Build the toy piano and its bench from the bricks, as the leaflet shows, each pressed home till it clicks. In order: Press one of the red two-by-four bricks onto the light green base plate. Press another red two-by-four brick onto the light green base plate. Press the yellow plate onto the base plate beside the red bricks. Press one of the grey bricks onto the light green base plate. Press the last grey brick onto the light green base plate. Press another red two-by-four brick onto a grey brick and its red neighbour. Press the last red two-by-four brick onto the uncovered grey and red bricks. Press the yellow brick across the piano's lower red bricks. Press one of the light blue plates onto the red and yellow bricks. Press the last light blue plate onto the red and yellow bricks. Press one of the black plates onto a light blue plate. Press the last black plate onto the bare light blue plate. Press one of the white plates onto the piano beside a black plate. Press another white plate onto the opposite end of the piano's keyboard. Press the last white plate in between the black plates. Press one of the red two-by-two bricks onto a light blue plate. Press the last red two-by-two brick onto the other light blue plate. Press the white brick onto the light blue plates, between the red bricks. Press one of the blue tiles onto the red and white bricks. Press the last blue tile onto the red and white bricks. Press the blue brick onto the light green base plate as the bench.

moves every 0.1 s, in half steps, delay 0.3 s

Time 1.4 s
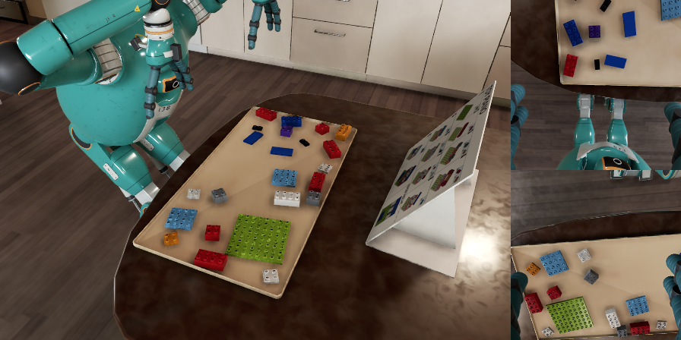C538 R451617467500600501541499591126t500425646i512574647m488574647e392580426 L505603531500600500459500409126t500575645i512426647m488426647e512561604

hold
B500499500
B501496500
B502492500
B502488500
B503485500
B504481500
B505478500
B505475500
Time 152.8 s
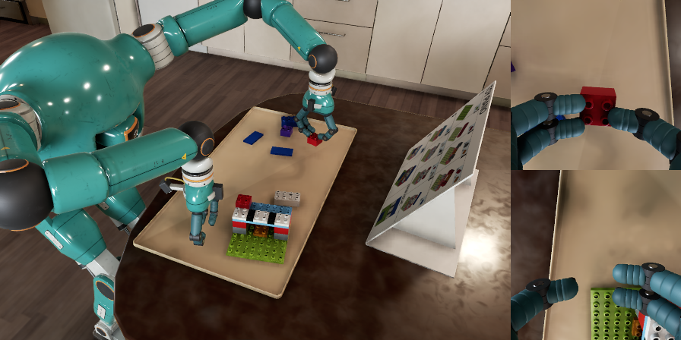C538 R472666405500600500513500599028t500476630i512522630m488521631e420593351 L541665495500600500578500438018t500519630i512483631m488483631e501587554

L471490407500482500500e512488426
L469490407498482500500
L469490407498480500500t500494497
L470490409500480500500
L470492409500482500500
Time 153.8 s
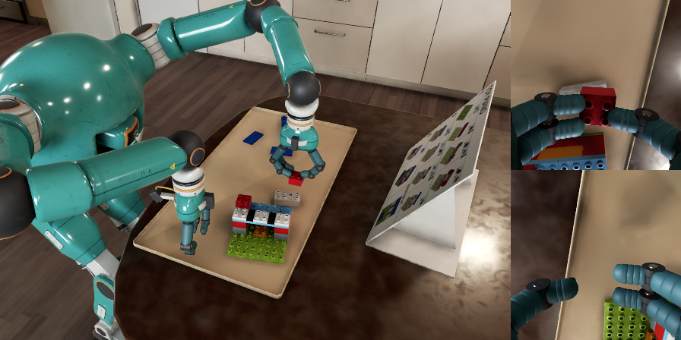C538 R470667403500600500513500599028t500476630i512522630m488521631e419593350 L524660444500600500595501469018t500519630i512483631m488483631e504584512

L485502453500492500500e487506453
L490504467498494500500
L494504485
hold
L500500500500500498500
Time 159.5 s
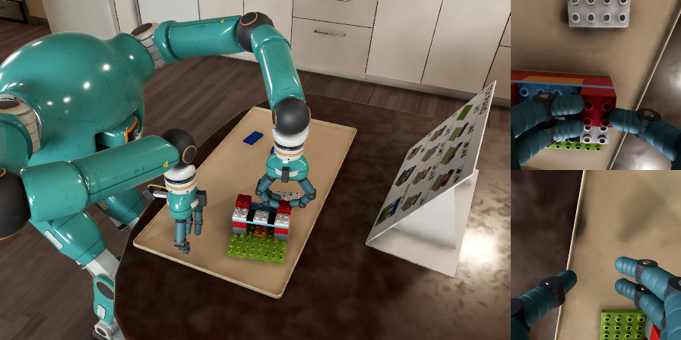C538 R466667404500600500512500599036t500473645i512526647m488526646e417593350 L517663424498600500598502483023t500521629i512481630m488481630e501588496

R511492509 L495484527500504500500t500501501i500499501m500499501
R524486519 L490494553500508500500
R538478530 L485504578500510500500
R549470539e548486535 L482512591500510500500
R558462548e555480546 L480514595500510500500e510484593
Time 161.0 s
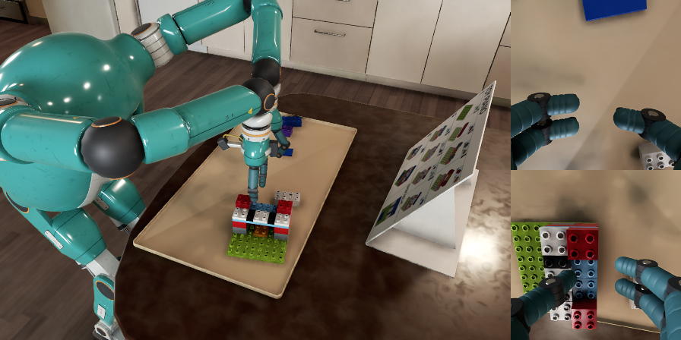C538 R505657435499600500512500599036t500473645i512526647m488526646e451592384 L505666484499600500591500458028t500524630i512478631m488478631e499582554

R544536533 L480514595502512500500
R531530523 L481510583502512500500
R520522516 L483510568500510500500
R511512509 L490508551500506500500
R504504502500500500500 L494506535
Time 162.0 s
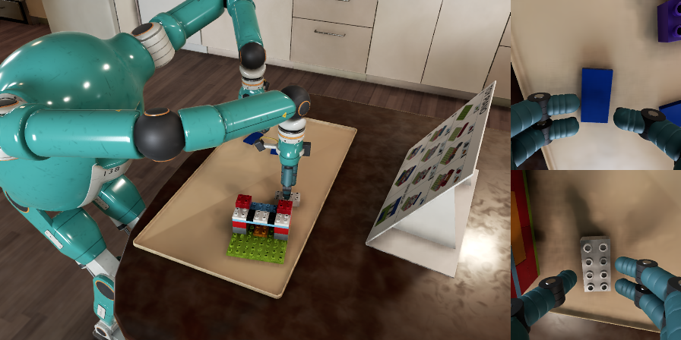C538 R521667447500600500512500599036t500473645i512526647m488526646e460602405 L498671518500600500583500445028t500524630i512478631m488478631e478590587

hold
R498498500
hold
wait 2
R500518502 L500522500t500501500i500498500m500498500
R502534502 L500542500
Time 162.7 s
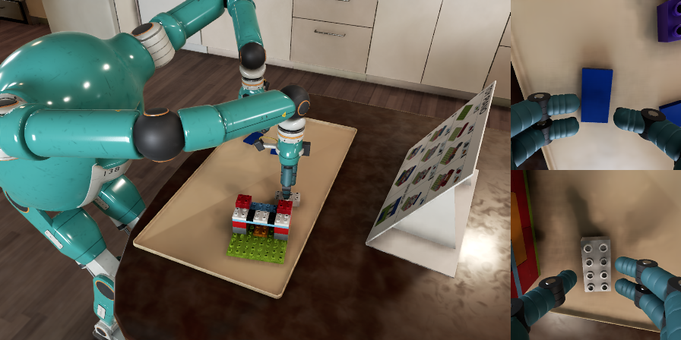C538 R521667447500600500512500599036t500473645i512526647m488526646e460602405 L498671518500600500584500445028t500524630i512478631m488478631e479590587

R502532500 L500538502
R502520500 L500522500
L500508500
hold
R500500500
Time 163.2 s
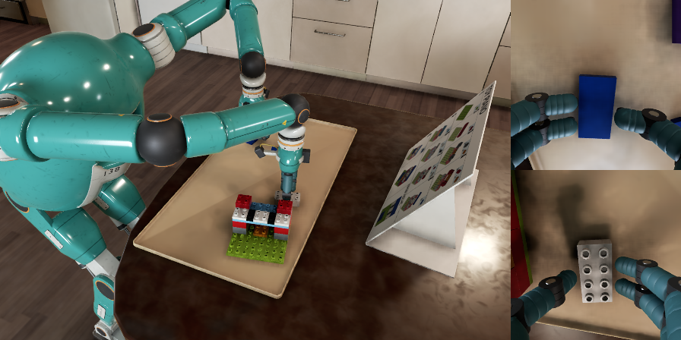C538 R521673447500600500512500599036t500473645i512526647m488526646e460605405 L498678518500600500584500445030t500524630i512477631m488476631e481591585

L500500500
Rt500504500i500495500m500496500
R500502500
Rt500505500i500495500m500496500
Rt500502500i500498500m500496500
R500500500t500501500m500499500
R500494500t500504498i500496498m500497499
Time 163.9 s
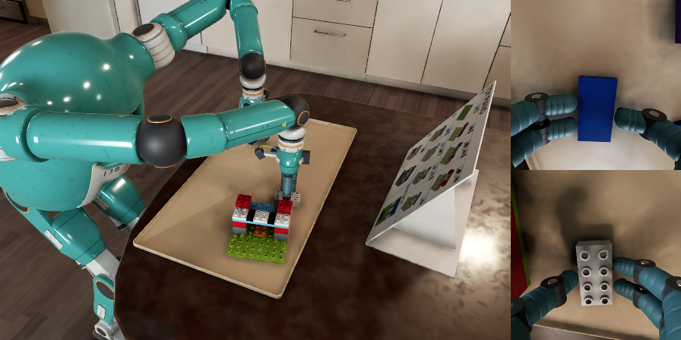C538 R521673447500600500512500599030t500476645i512523647m488523646e460605405 L498678518500600500584500445031t500524630i512477631m488476631e481591585

R498488498500502500500t500508498i500493498m500495499e500486498
R493474493t500509497i500492498m500494498e497476488
R488462483
R481448474500502500500m500494498
R474440467500504500500
R467436459500504500500
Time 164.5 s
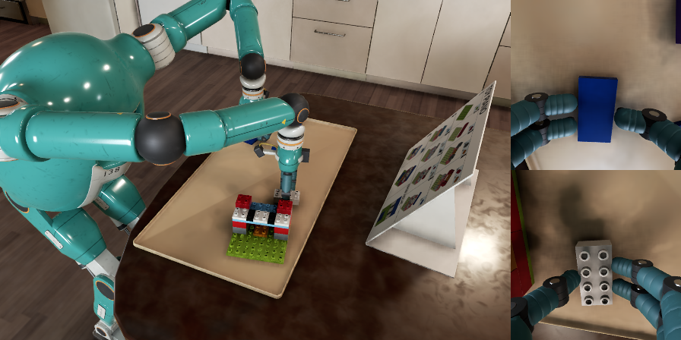C538 R520669446500600500513500599028t500477645i512522647m488522646e459601403 L498678518500600500584500445031t500524630i512477631m488476631e481591585

R462442452500504502500e471460443
R462462450500504502500e467468441
R465484456500504500500e472480449
R474500465500504500500
R481506474
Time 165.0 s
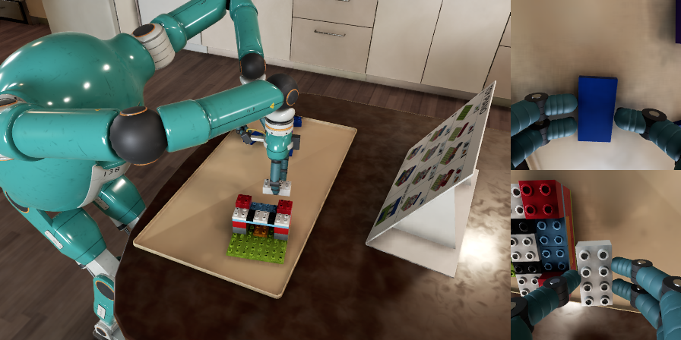C538 R512653435500600500516500599027t500477645i512522647m488522646e452591387 L498679518500600500584500445031t500524630i512477631m488476631e481591585

R490506487
hold
hold
R500506498501500506500
R500512496503500512500
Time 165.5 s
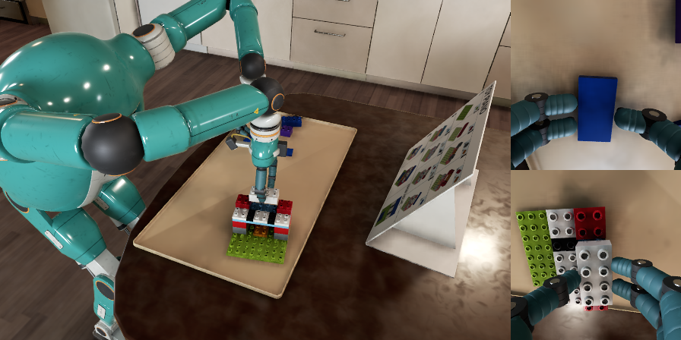C538 R506653428500600500518500598027t500477645i512522647m488522646e449590381 L498678518500600500584500445031t500524630i512477631m488476631e481591585

R502512498
R502508500
R502504500498500500500
R502502500
R502500500500500496500
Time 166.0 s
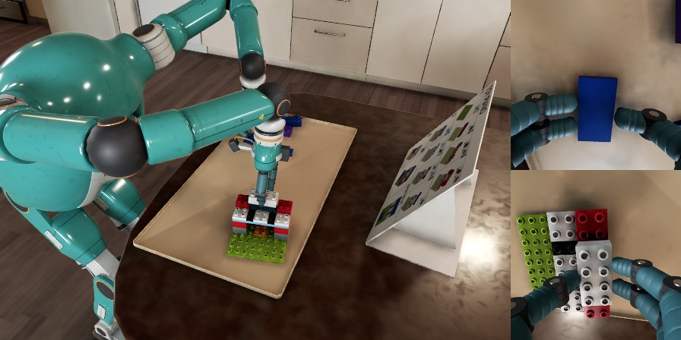C538 R506655428495600502518499598027t500477645i512522647m488522646e450593382 L498678518500600500584500445031t500524630i512477631m488476631e481591585

R498502500499500490500
R498506500
R500512498
R500514500
R500514500
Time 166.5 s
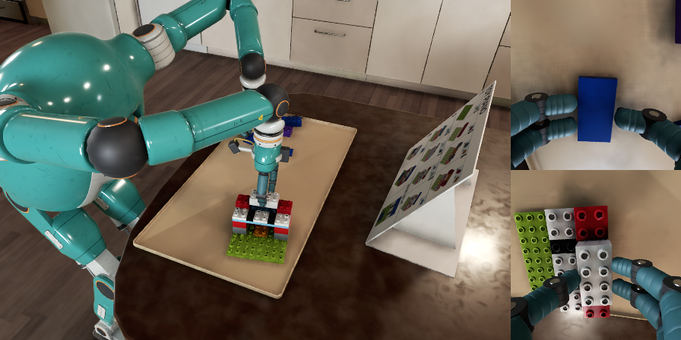C538 R506656428499600500518500598027t500477645i512522647m488522646e449592381 L498678518500600500583500445031t500524630i512477631m488476631e481591585

R500510500
R500508500
hold
hold
R500500500
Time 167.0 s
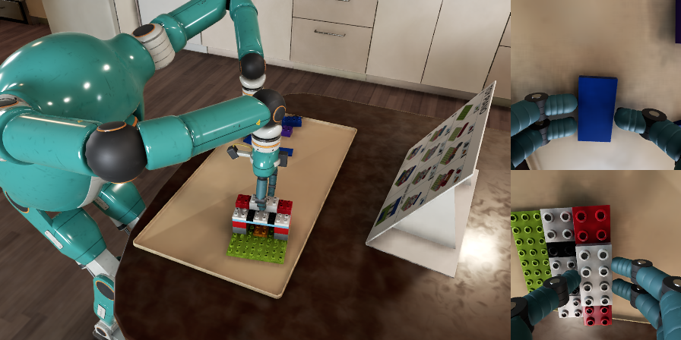C538 R506659428499600500518500598027t500477645i512522647m488522646e449594380 L498678518500600500583500445031t500524630i512477631m488476631e481591585

hold
Rt500506498i500495498m500496499
R500502500t500502500i500498500m500499500
Rt500499500i500501500m500501500
Rt500498500i500502500m500502500
R500500500t500497500i500504500m500504500
R500498500t500496500i500504500m500504500
R500494500i500504500
R500482500i500503500m500502500
R500470500m500502500
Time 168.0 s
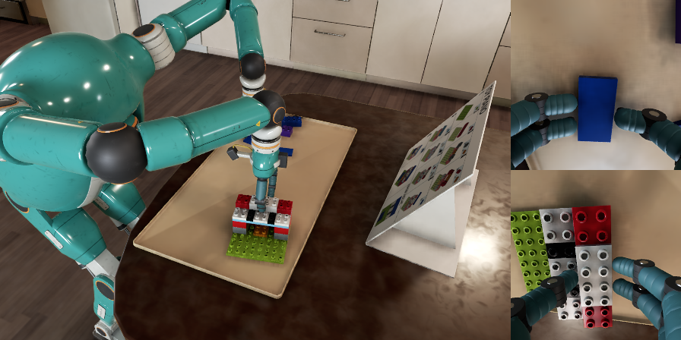C538 R506660428499600500518500598034t500474645i512525647m488525646e449594380 L498678518500600500584500445031t500524630i512477631m488476631e481591585

R500476500
R499486494498500500500
R495496472492500501500
R491500455486500502500t500499500e489488487
R492506467e491488491
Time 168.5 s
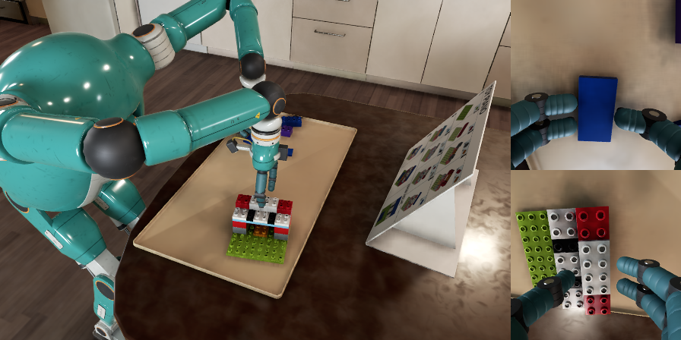C538 R506654427499600500518500598039t500472645i512528647m488528646e449592380 L498678518500600500584500445031t500524630i512477631m488476631e481591585

R497510488496500500500e498496498
R500520498
R502530498
R500534496
R499538494m500502501
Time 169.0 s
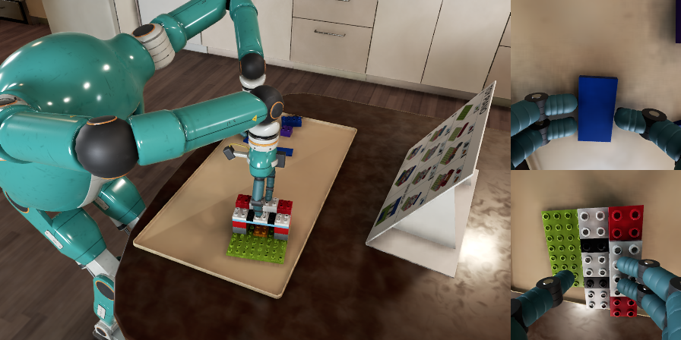C538 R505656420498600493518507598040t500471645i512527647m488527646e447591378 L498678518500600500584500445031t500524630i512477631m488476631e481591585

R499534492i500503501
R499534490496502502500i500504502m500504503
Ri500505503
R499534492i500506503m500505503
Rm500505503
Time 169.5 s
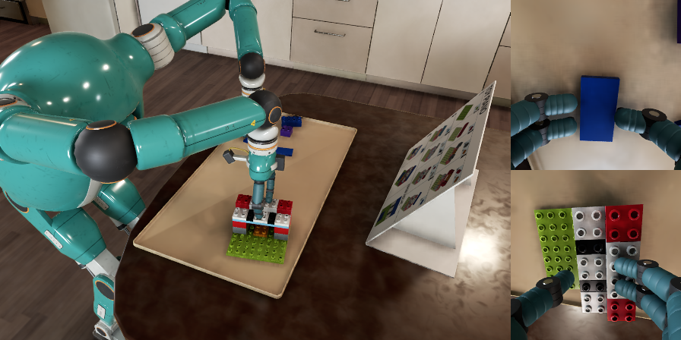C538 R505658421500600496518504598038t500471645i512525645m488525645e447592377 L497678518500600500584500445031t500524630i512477631m488476631e481591585

Ri500507503m500506504
R499532492 Lt500495500i500504500m500505500
R499518494i500508504m500507504 L504502498t500494500i500505500
R500502498m500507504 Li500505500m500505500
R500492500i500507503 Lt500501500i500501500m500501500
R498484498 Lt500500499i500502499m500503499
R482484486i500503500 L502500500t500500498
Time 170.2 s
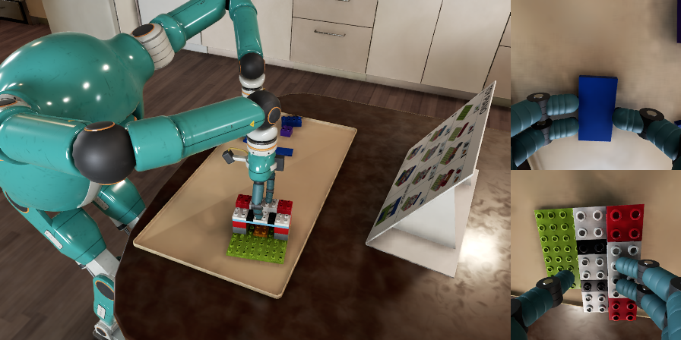C538 R505657420500600495519505598040t500471645i512528647m488528647e447592377 L498678518500600500583500445025t500521630i512479631m488479631e481591585

R466486468500500500500i500497498m500498498 L500496500t500498499i500502499
R450486451i500495498m500496498e454482447 L500488500t500498499
R441484442502500500500m500496498e441480438 L500482496500502500500
R437482439 L502474484500506502500
R435482437504500500500 L504468465500512502500
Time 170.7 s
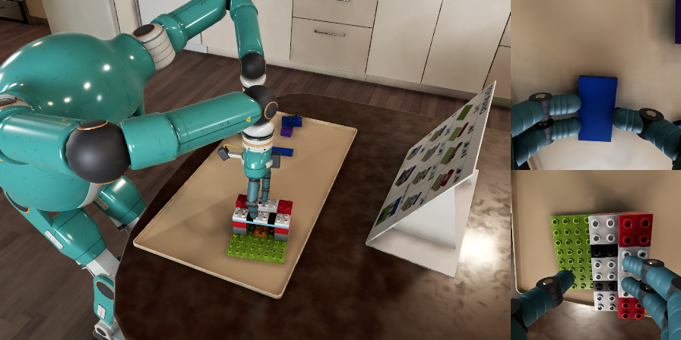C538 R500654415499600494519506598044t500471645i512532648m488531648e441588370 L498678518500600500583500445025t500522630i512480631m488480631e480591585

R434484435 L509472439500522500500e541476451
R434484435502500502500 L515478416500530500500e558470423
R433482437502500502500 L518480405500534500500e560472409
R433482437 L519482401500536500500
R435482437502500500500 L517482399500538500500
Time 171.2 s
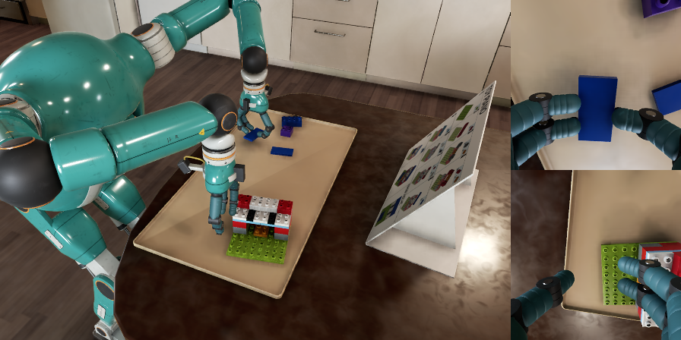C538 R482649398500600496519504598041t500471645i512529647m488529647e420586354 L499671508500600500576500435025t500522630i512480631m488480631e489586575

R439484440504500500500e416496473 L517482398500538500500
R446486448e426492482 L517482399498536500500
R455488457502500502500e440500487 L517482401498536498500
R466492468 L517482401500536498500
R477494478 L519482399500536500500
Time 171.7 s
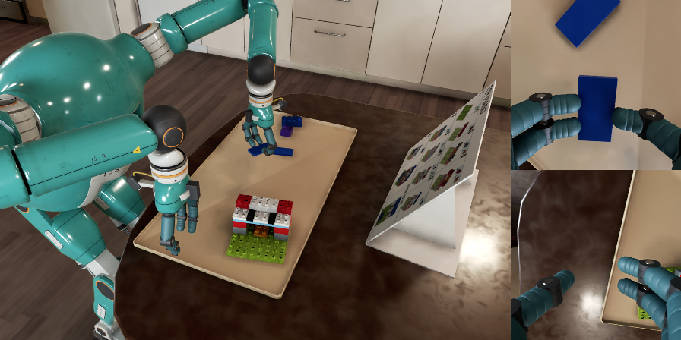C538 R464644382501600499519501598041t500471645i512529647m488529647e397585345 L504666480499600501548501412025t500522630i512480631m488480631e501582548

R489496489 L519482399498536500500
L517482399498536500500e502504407
L517482401500536500500e496506408
L517482403500536498500e492512408
L515490414500530498500e489516419
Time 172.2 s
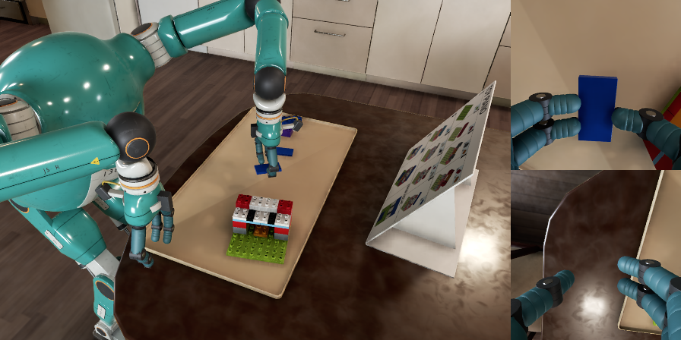C538 R457642375500600500519500598041t500471645i512529647m488529647e390585343 L509661452499600500516500401025t500522630i512480631m488480631e505582522

L512494426498526500500e488518429
L510500447498520500500e488512447
L508504465500514498500e490510467
R500500500 L504502481
hold
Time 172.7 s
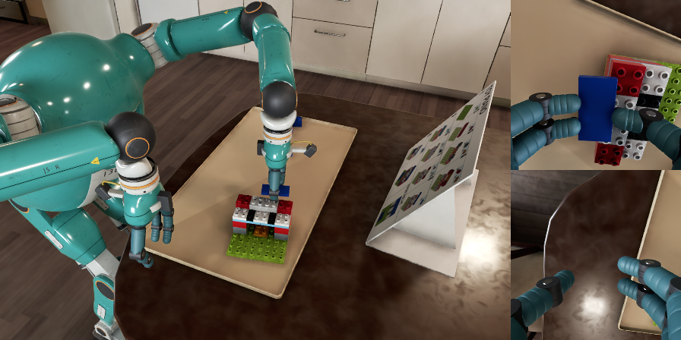C538 R457642375500600500519500598041t500471645i512529647m488529647e390586343 L513658430499600501488501401025t500522630i512480631m488480631e502586503

L500500500498500500500
hold
hold
L502504500502500500500
L502508500502502498500
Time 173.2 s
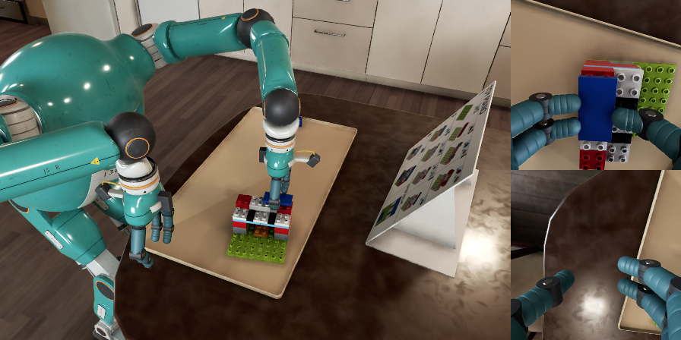C538 R457642375500600500519500598041t500471645i512529647m488529647e390586343 L514658425500600500482500402025t500522630i512480631m488480631e501587498

L502510498
L502508500
L500508500
L500506500
hold
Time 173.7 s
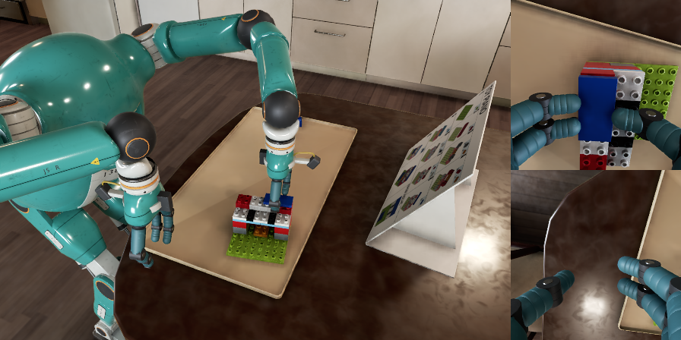C538 R457642375500600500519500598041t500471645i512529647m488529647e390586343 L514660425501600501481501402025t500522630i512480631m488480631e501588497

hold
L500514500t500494498i500505499m500505498
L500524500t500489495i500509497m500509496
L500530500t500484492i500513494m500514494
L500538500502500502500
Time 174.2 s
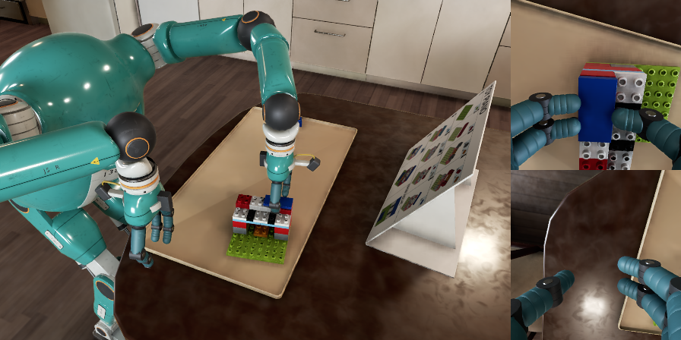C538 R457642375500600500519500598041t500471645i512529647m488529647e390586343 L514661425501600500481501402025t500522629i512479630m488479630e501589497

L500534500i500514494
L500534502
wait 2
L500518502t500492497i500507498m500508498
L500504502t500499500i500501500m500501500
L500502500t500502500i500499500m500499500
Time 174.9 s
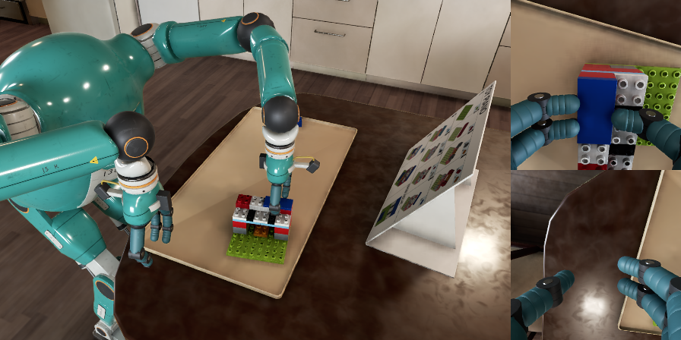C538 R457642375500600500519500598041t500471645i512529647m488529647e390586343 L514662425501600500481500402026t500522628i512479629m488479629e501590497

L500500500t500503500i500497500m500497500
L500498500t500504500i500496500m500496500
L500494500
L500486500t500502500
L501480506i500498501m500498501
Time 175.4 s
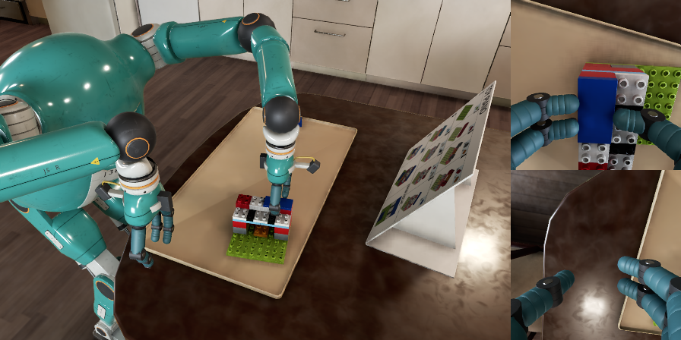C538 R457642375500600500519500598041t500471645i512529647m488529647e390586343 L514662425500600501481501402030t500524629i512477630m488477630e501589497

L503484530t500501501
L504492556
L505502580
L507512596e516486591
L507518600
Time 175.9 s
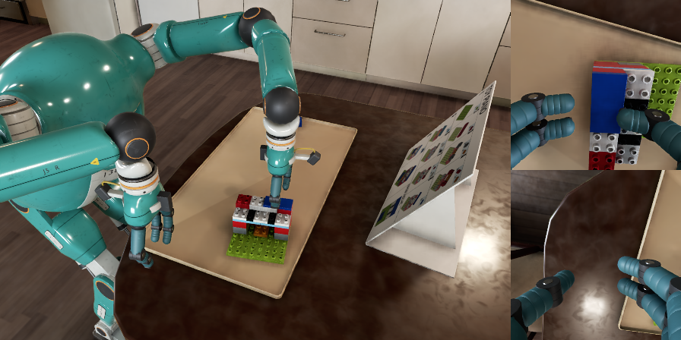C538 R457642375500600500519500598041t500471645i512529647m488529647e390586343 L514658431501600501481501402035t500527629i512474631m488474630e503587504

L507520602
L505524602
L505522602
L507522600500498502500e488502594
L507522602e482502593
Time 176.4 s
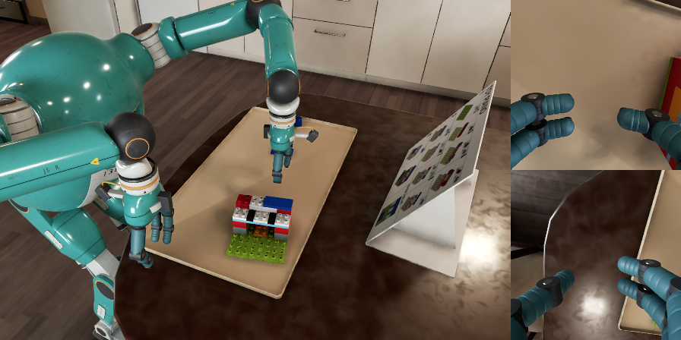C538 R457642375500600500519500598041t500471645i512529647m488529647e390585343 L516663459501600501481501402035t500527630i512474631m488474630e506585530

L507520600e478508591
L507520598500500500500e474512587
L506518588e472508574
L504516576
L502512556
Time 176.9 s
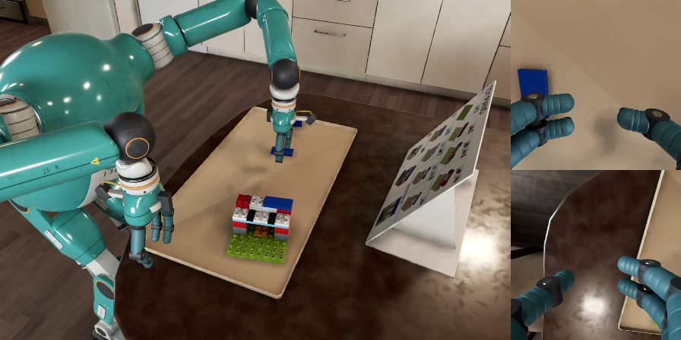C538 R457642375500600500519500598041t500471645i512529647m488529647e390586343 L518668486500600500482500402035t500527630i512474631m488474630e500587556

L502510538
L502504518
hold
L500500500
hold
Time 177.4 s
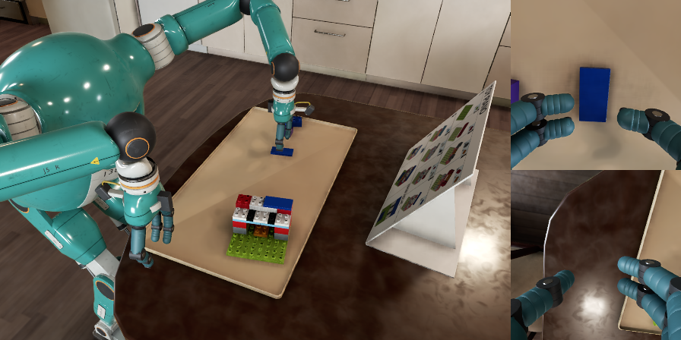C538 R457642375500600500519500598041t500471645i512529647m488529647e390586343 L519671500500600500482500402035t500527630i512474631m488474631e495589567

L500504500t500499500
L502522500t500497499i500502499m500502499
L502540500t500498500i500502500m500502500
L502536500t500497499i500503499m500503499
L500522500t500494497i500505498m500505498
L500510500t500491496i500507497m500507497
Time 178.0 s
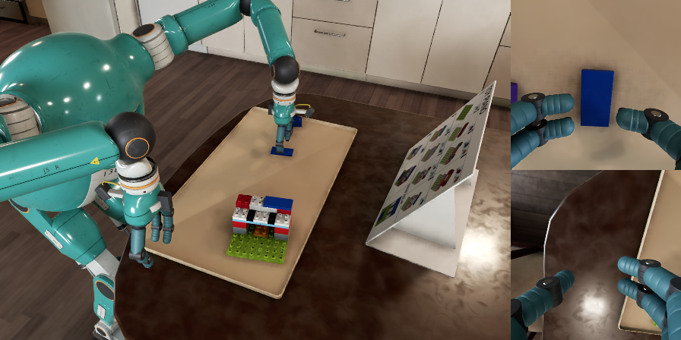C538 R457642375500600500519500598041t500471645i512529647m488529647e390586343 L519676500500600500482500402032t500525629i512475630m488475630e496590566

Lt500501500i500501500m500500501
Lt500505502i500497502m500497502
Lt500506503
Lm500496502
Lt500499502i500501501m500501501
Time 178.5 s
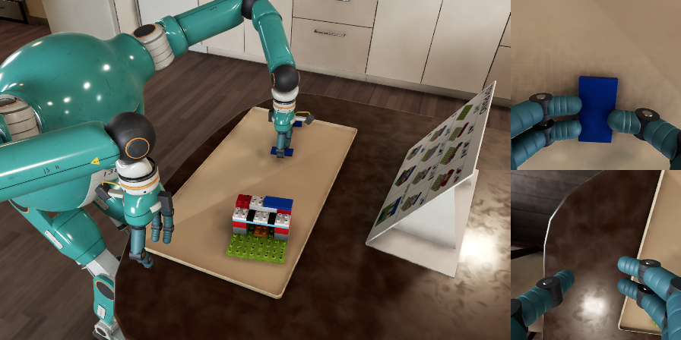C538 R457642375500600500519500598041t500471645i512529647m488529647e390586343 L519679500500600500482500402025t500521628i512479629m488480629e497591566

Lt500494501i500505500m500505500
L498504500t500495501
Li500505500m500505500
Lt500498501i500500499m500501500
L500502500
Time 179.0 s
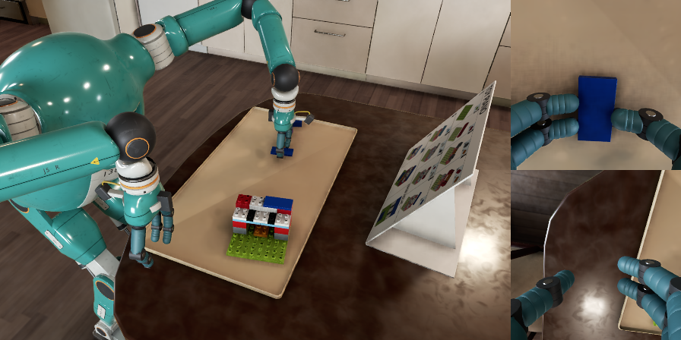C538 R457642375500600500519500598041t500471645i512529647m488529647e390586343 L519679500500600500482500402022t500519629i512479631m488479631e497591566

L500500500t500503500i500501499m500501499
L500494500t500502500i500503500m500503499
L498486500i500503500
L497476490
L493468477
L493476473t500496500i500505500m500505500
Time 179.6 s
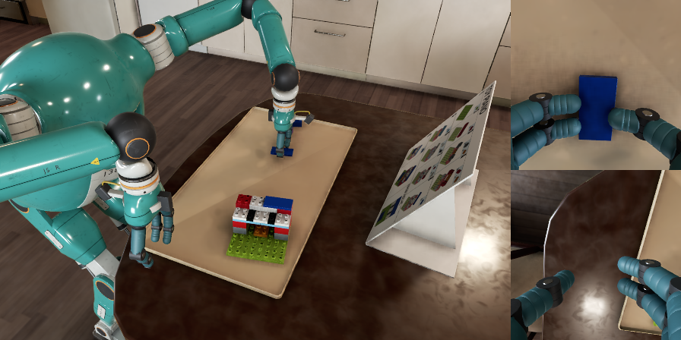C538 R457642375500600500519500598041t500471645i512529647m488529647e390586343 L519677500500600500482500402022t500520629i512481630m488481631e496591566

L496490486e503490490
L500498498t500496500m500505500
Lt500496500i500505500m500505500
Li500505500m500505500
L500498500t500504500i500495500m500494500
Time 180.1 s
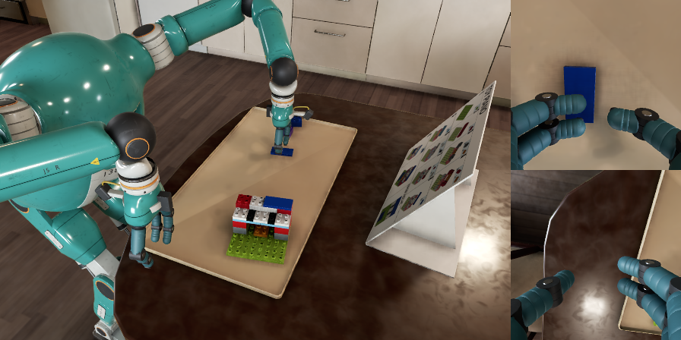C538 R457642375500600500519500598041t500471645i512529647m488529647e390586343 L518672496500600500482500402014t500517629i512486630m488486630e497589563

L500490500t500510500i500488500m500488500
L500478500t500510501
L500468500m500492500
L500464500t500503500
L500470500
